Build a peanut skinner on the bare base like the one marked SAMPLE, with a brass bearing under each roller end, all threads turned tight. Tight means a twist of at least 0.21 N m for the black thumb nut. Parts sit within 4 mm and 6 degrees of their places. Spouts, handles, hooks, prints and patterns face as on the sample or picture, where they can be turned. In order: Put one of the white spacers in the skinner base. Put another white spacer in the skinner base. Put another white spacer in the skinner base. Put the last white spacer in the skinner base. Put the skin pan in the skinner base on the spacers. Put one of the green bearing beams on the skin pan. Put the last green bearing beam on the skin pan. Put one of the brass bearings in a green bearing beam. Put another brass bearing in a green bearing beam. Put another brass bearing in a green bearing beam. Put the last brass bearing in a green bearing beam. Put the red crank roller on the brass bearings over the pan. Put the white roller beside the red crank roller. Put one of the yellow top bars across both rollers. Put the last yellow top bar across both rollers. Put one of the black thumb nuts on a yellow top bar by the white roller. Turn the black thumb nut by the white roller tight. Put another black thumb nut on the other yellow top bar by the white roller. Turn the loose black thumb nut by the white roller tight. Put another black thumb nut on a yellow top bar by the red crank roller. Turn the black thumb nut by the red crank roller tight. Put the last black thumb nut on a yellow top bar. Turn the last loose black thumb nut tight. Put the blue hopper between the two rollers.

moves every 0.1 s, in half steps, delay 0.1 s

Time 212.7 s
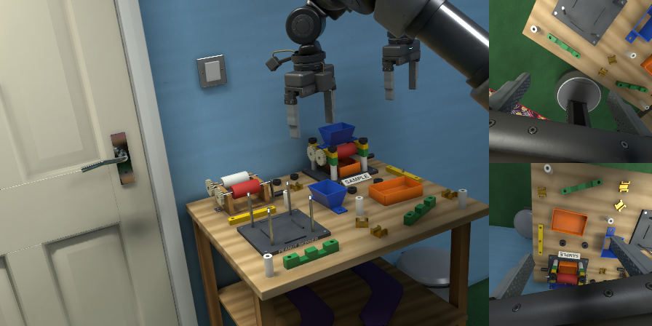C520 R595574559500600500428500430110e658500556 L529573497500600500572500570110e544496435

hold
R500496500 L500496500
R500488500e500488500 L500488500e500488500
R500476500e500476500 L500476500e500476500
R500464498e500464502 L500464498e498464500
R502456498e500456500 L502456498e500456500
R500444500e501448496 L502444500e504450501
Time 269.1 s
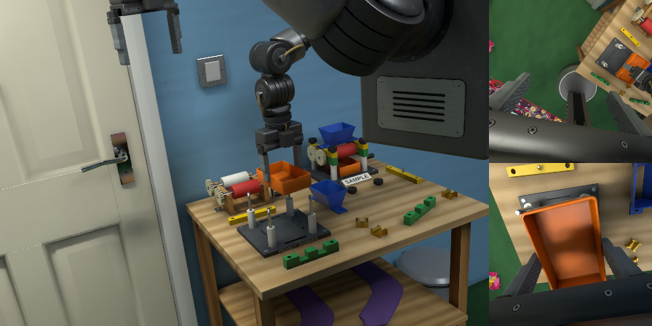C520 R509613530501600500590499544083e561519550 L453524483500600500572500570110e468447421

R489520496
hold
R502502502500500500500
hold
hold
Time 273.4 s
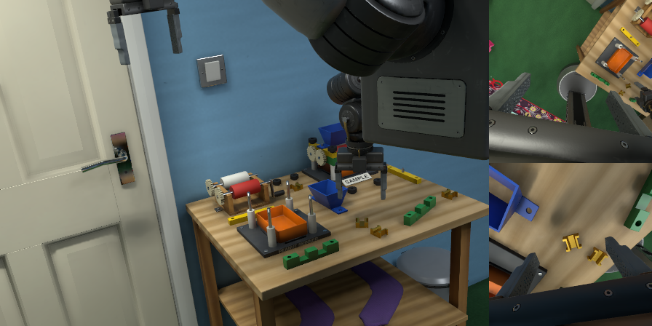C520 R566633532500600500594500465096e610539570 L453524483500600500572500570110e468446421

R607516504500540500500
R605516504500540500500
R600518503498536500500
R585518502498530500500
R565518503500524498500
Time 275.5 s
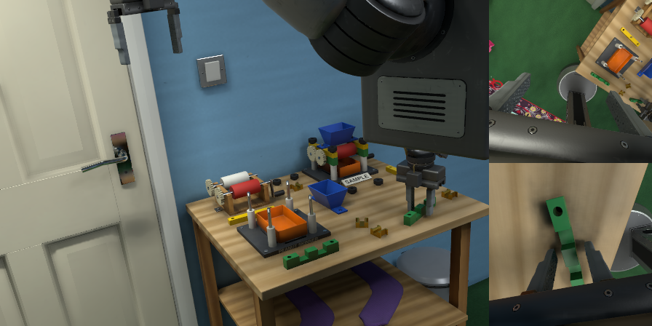C520 R599649534500600500570500428040e641546567 L453524483500600500572500570110e468447421

R500500500500500500469
hold
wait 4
R500498500
R500496500
R492486500500496500500
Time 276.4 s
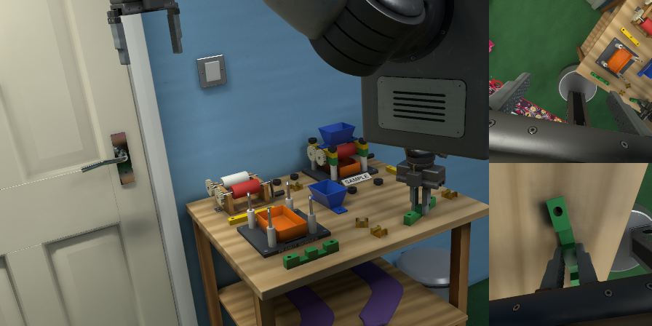C520 R599649534500600500570500428017e641546567 L453524483500600500572500570110e468447421

R480472500500490500500
R457460501500480500500e454478517
R432452502500468500500
R414448502500460500500
R406448501500458500500
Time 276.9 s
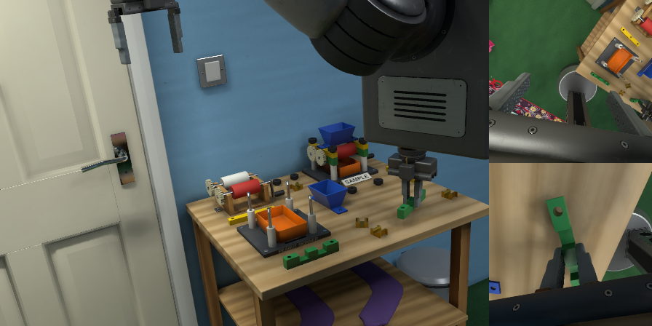C520 R590640535500600500580500441017e629541570 L454524483500600500572500570110e468447421

R406452501500458500500
R405452503500456500500
R405454503500458500500
R403454502500458500500
R402458500500458500500e402452491
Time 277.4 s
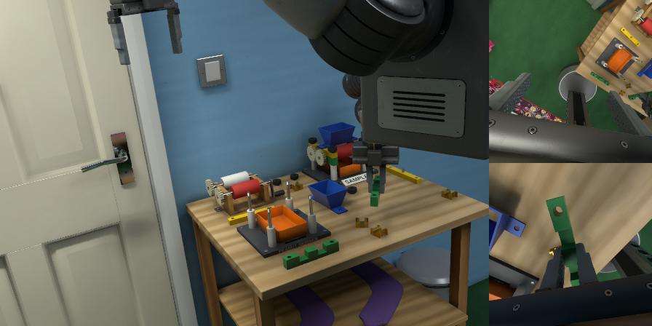C520 R567629535500600500596500473017e607535571 L453524483500600500572500570110e468447421

R402458502502458500500e399440487
R401460504502458500500e408446483
R402462502500458500500e417460476
R402466502500458500500
R400468501500458502500
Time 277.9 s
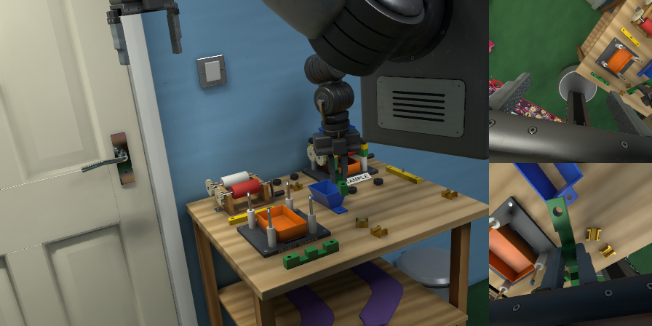C520 R542619535500600500600500509017e584523566 L453524483500600500572500570110e468447421

R405476503502460502500
R412486500502464502500
R434500500502472500500
R463514500500482500500
R487518501
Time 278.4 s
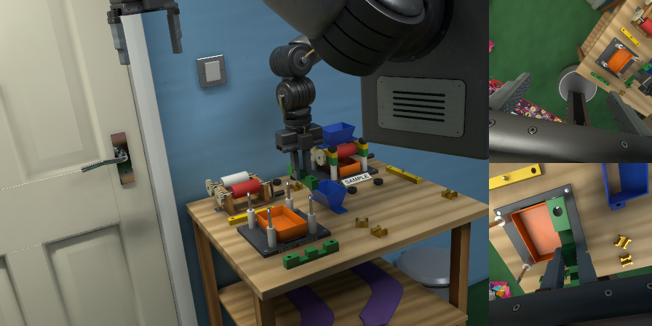C520 R521616535500600501592500539017e571521558 L453524483500600500572500570110e468447421

R498510502
hold
hold
R500498500500498500500
hold
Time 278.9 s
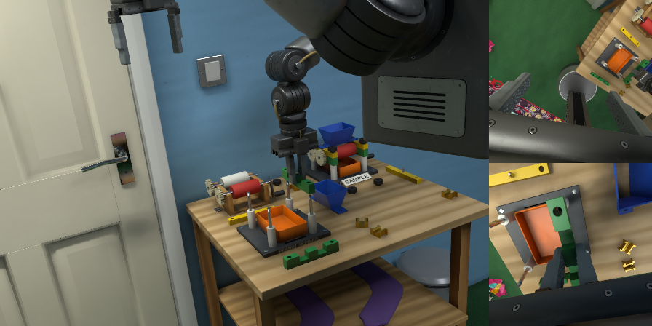C520 R521618535500600500592500540017e570522558 L453524483500600500572500570110e468447421

hold
R502502498
R502506498
R503508496
R500510498
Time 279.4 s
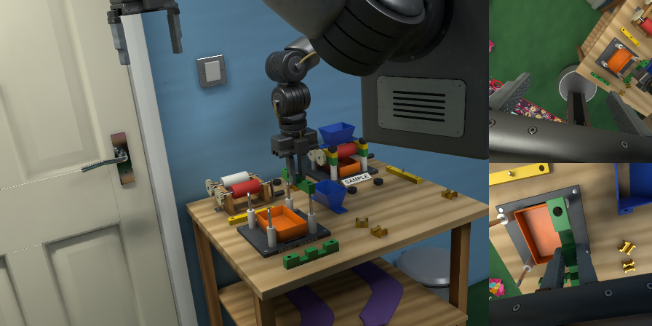C520 R521619535500600500591500540017e570522558 L453524483500600500572500570110e468447421

R500512498
R500512500
R502508500
hold
hold
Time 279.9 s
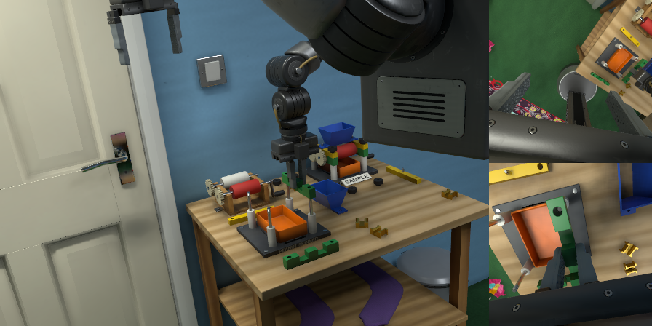C520 R521621535500600500591500540017e570524557 L453524483500600500572500570110e468447421

hold
R500516500
R500534500
R500548498
R498546500
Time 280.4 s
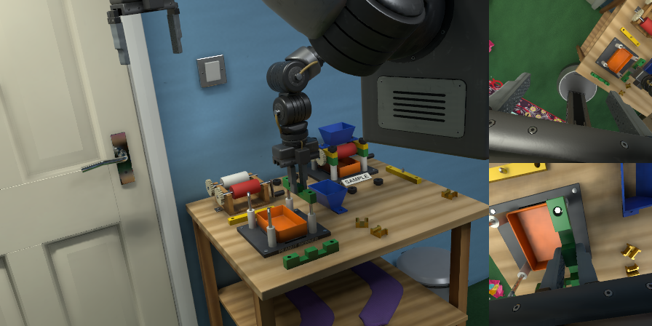C520 R521628535500600500591500540017e570528556 L453524483500600500572500570110e468447421

R500538500
R500526500
R502514500
hold
hold
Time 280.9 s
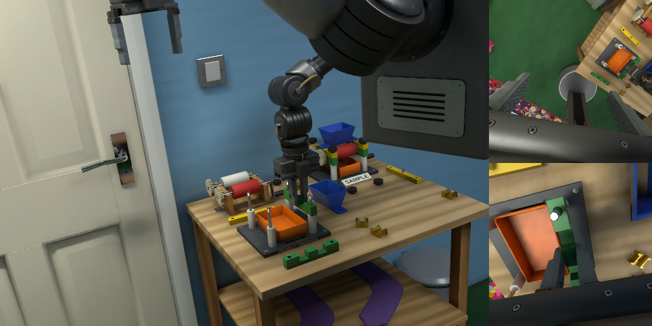C520 R521633535500600500591500540017e569532555 L453524483500600500572500570110e468447421

hold
R500500500500500500519
hold
hold
hold
hold
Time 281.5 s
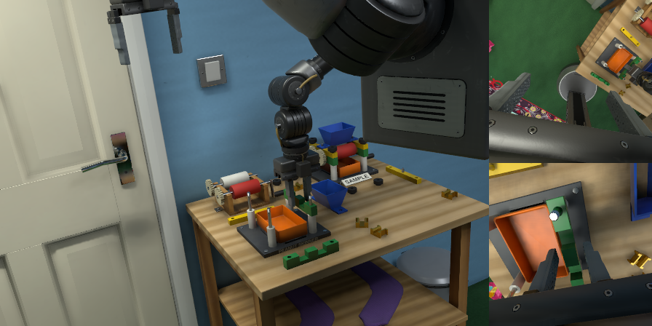C520 R521633535500600500591500540036e570532555 L453524483500600500572500570110e468447421

hold
R500496498
R501476496
R500450492
R500426473e496448509
R501418449e484444501
R501438416
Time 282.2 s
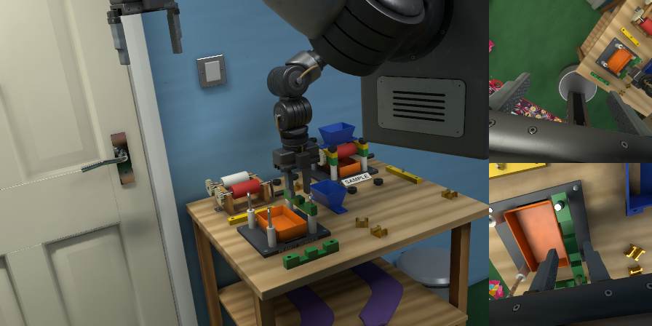C520 R521623532499600500591500540036e569524556 L453524483500600500572500570110e468447421

R502468394
R502508384
R502536386e445532443
R503562396500498498500e448544438
R502576413
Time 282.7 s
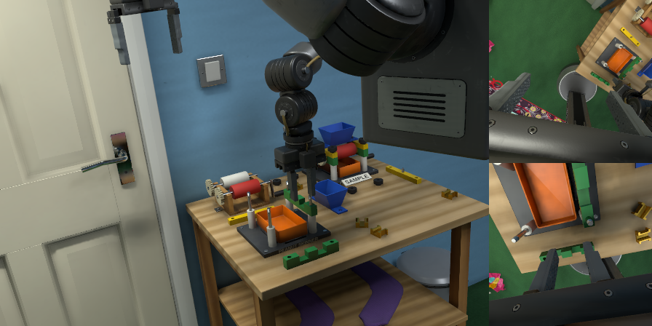C520 R522623504500600501591500541036e557527545 L453524483500600500572500570110e468447421

R501582439
R502578464
R501560484498500502500
R501544494
R500524500
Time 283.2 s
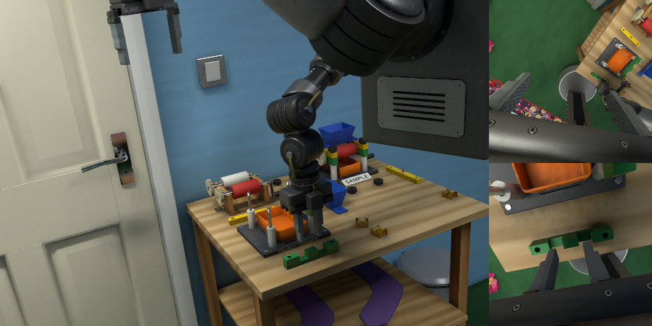C520 R522639495500600500591500541036e555541537 L453524483500600500572500570110e468447421

hold
hold
hold
R500514500
R502528500
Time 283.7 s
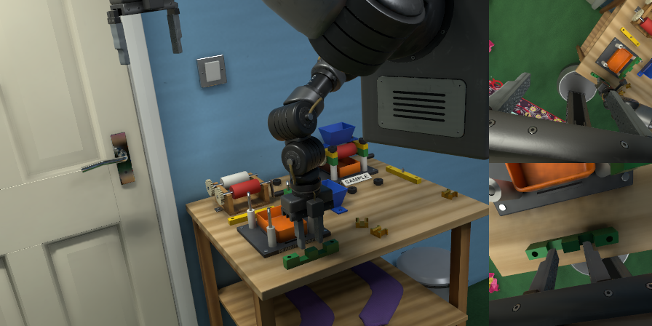C520 R522642495500600500591500541036e555542536 L453524483500600500572500570110e468447421

R502532500
R500522500
R498516500
R500510500
R500506500
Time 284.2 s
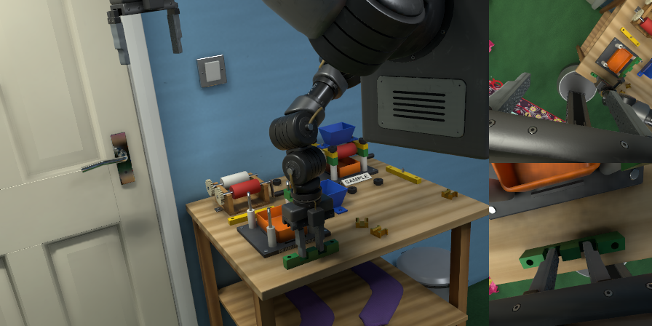C520 R522647495500600500591500541036e556546535 L453524483500600500572500570110e468447421

hold
hold
hold
R500498500500500500481
hold
hold
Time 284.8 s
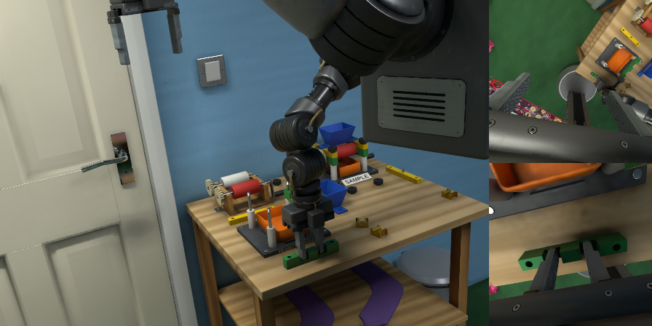C520 R522647495500600500591500541027e556546535 L453524483500600500572500570110e468447421

R502500500
hold
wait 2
R500496500
R500486500500494500500
R500468500500486500500
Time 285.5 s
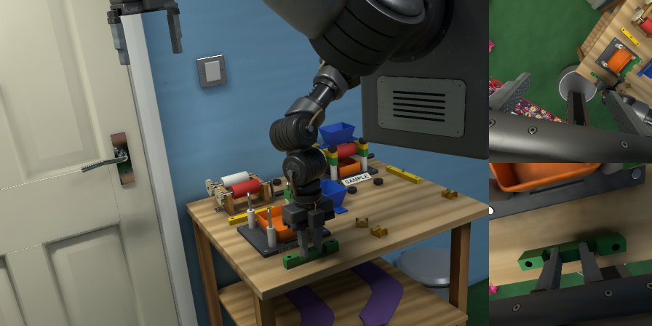C520 R522647495500600500591500542026e556545535 L453524483500600500572500570110e468447421

R500452500500474500500
R498440502500464500500
R495434503500460500500e483438511
R495434505500458500500
R492436507500458500500
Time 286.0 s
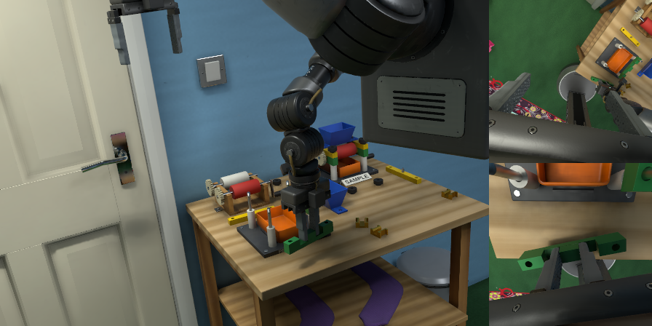C520 R522633496500600500575500566026e553533538 L453524483500600500572500570110e468446421

R490436510500458500500
R487436514500460500500
R484438517500458500500
R481442521500458498500
R477444524500460498500
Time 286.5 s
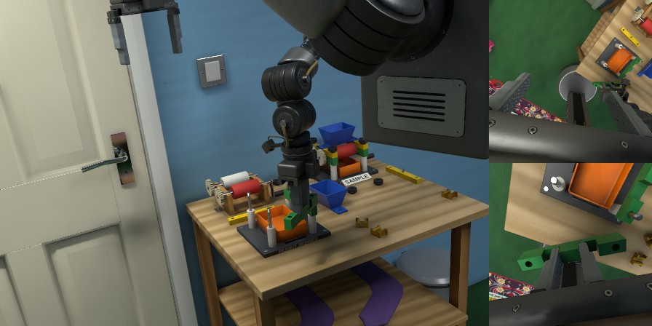C520 R518616500500600500544500590026e552519540 L453524483500600500572500570110e468446421

R471450531500460500500
R466458536500458500500
R463468541500458500500
R458476542500458500500
R458488544500460500500
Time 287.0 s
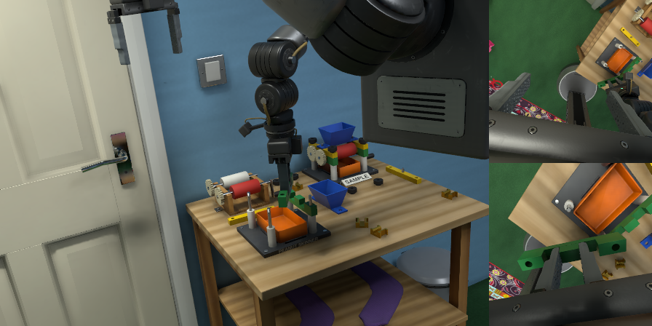C520 R510608508500600500513500599026e551509541 L453524483500600500572500570110e468446421

R456498546500458500500
R458508546500458502500
R456516546500458502500
R460524543500458500500
R463530539502460500500
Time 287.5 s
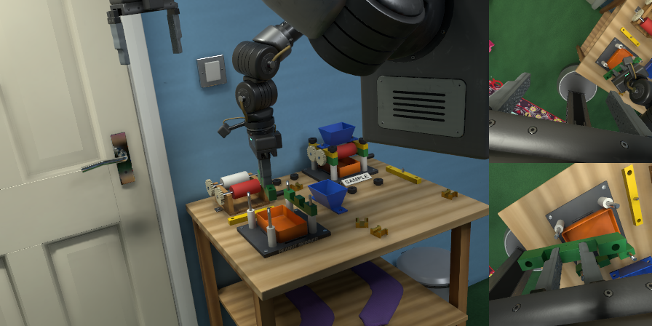C520 R499611519501600499478501598026e548509537 L453524483500600500572500570110e468446421

R471532531502466500500
R481530521502476502500e490528488
R492522509500486502500e496524497
Re500512502
R502502500500498500500
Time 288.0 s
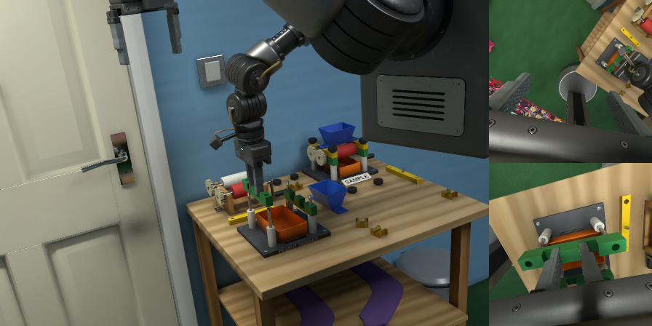C520 R495617523500600500460500592026e546514533 L453524483500600500572500570110e468447421

hold
hold
R500502500
R500504500
R502508500
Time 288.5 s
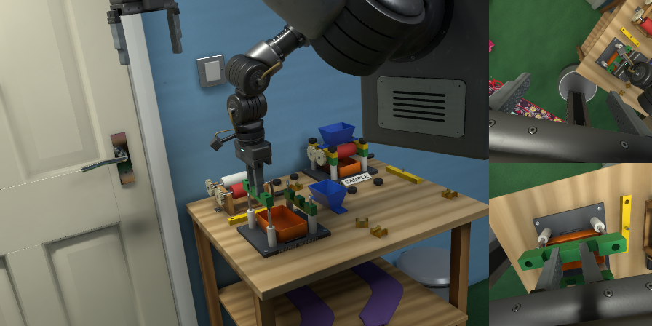C520 R495617523500600500460500592026e546514533 L453524483500600500572500570110e468447421

R502510500
R500512500
R500512500
hold
hold
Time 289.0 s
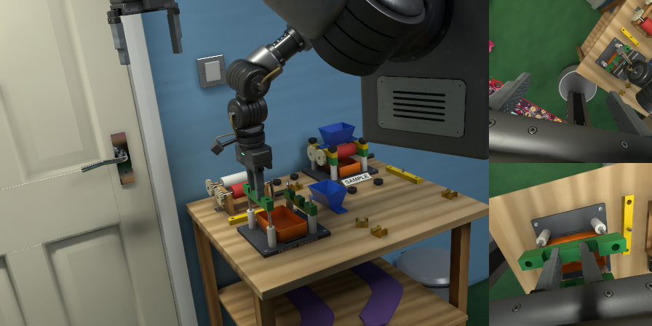C520 R495620524500600500460500592026e546517533 L453524483500600500572500570110e468447421

hold
R500516500e500522498
R500536500e501544494
R502548500
R500546500
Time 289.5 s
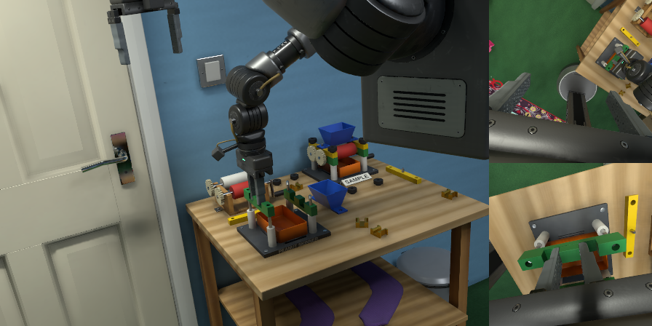C520 R495626524500600500460500592026e546523532 L453524483500600500572500570110e468446421

R500538500500500500500
R500528498
R500514500
hold
hold
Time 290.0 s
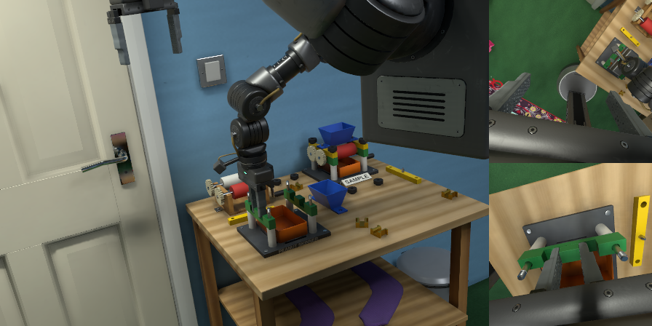C520 R495632524500600500460500592026e545528529 L453524483500600500572500570110e468446421

hold
R500500500500500500524
hold
hold
hold
hold
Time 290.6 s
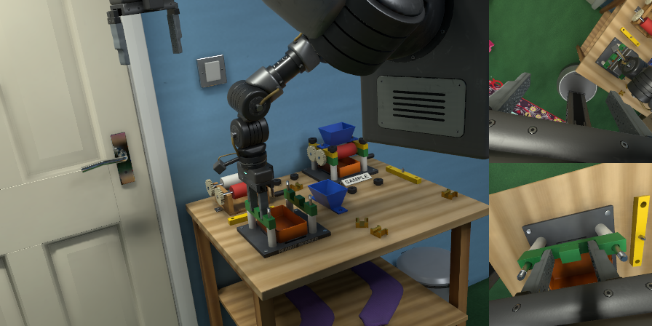C520 R495632524500600500460500592050e545528529 L453524483500600500572500570110e468446421

hold
R502488500
R500466500
R506442499500508500500
R515426497500522500500
R536428495500536500500
R557444494500542500500
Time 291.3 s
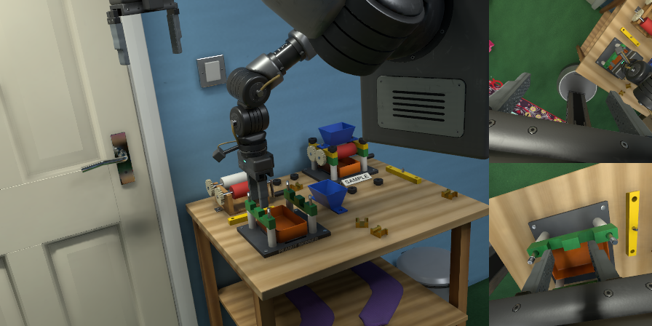C520 R496620523500600500469500595050e549518537 L453524483500600500572500570110e468446421

R575466491498542500500
R584484489498542500500
R586500490500542498500
R588510488500542498500
R586516488500542500500
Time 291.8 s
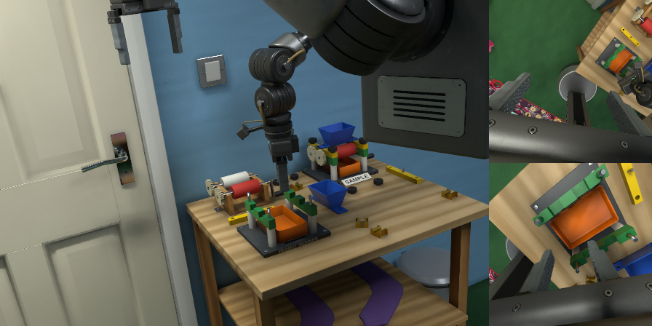C520 R515615521500600500504500600050e562518551 L453524483500600500572500570110e468446421

R586522488498542500500
R584526489498542500500
R584530489500542498500
R582534489500542498500
R582536489500542498500
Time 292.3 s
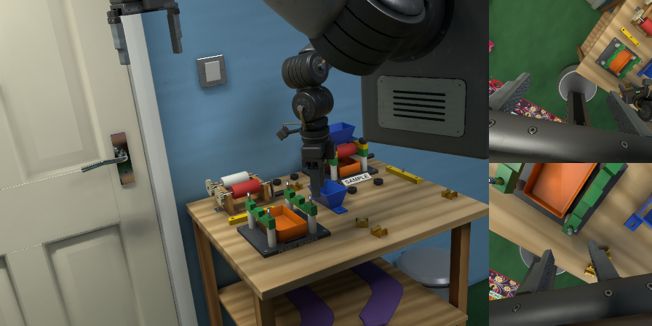C520 R536621519500600500539500592050e574526559 L453524483500600500572500570110e468446421

R580538490500542500500e547536520
R578540490500540500500e544536515
R576544489500540500500
R574548489500542500500
R570550490500542500500
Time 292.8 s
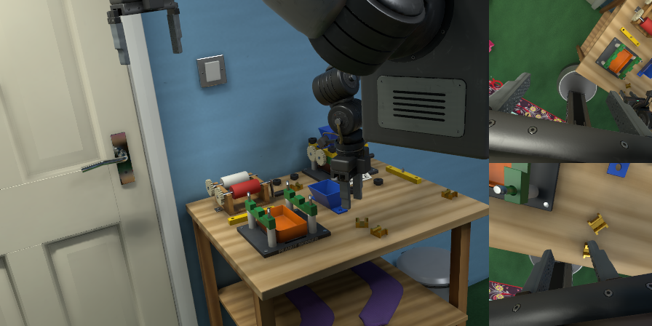C520 R555631516500600500569500573050e585536563 L453524483500600500572500570110e468446421

R563552493500538500500
R548550494500532500500
R529542496500522500500
R513528499500514500500
hold
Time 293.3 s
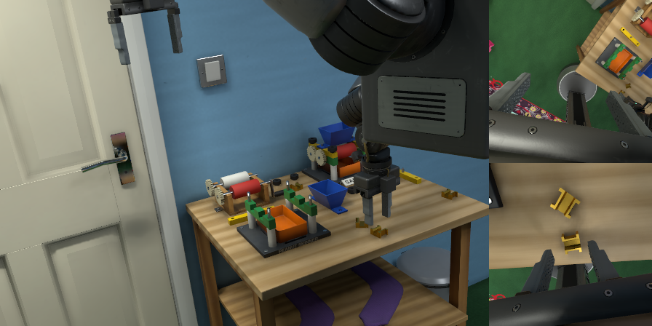C520 R567642515500600500586500552050e594546563 L453524483500600500572500570110e468446421

R500504500
hold
hold
R498514500500498500500
R498530500500496500500
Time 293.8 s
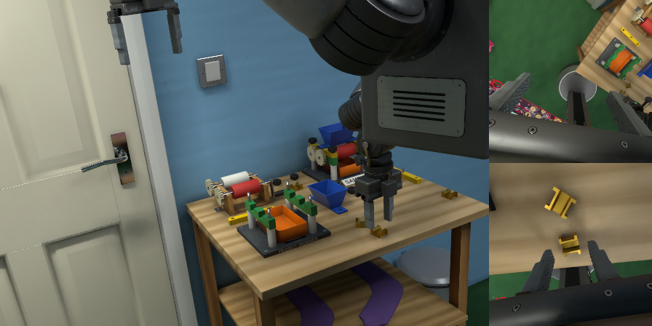C520 R567645515500600500586500551050e594547563 L453524483500600500572500570110e468446421

R498532498
R500522500
R500514500
R500510500
hold
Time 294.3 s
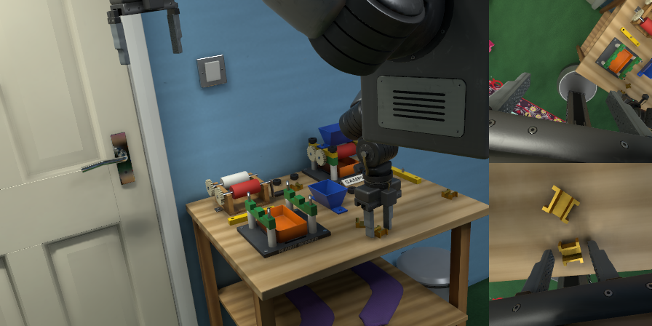C520 R567650515500600500586500552050e595551561 L453524483500600500572500570110e468446421

hold
R500500500
hold
hold
R500500500500500500470
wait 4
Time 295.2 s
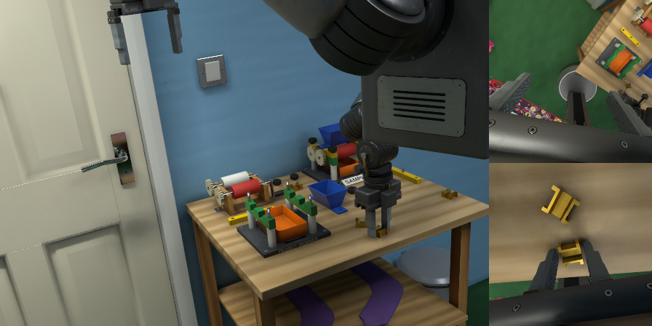C520 R567650515500600500586500552027e595551561 L453524483500600500572500570110e468446421

hold
R500498500
R500496500
R500484500
R498468502
R487446505500502500500e478460510
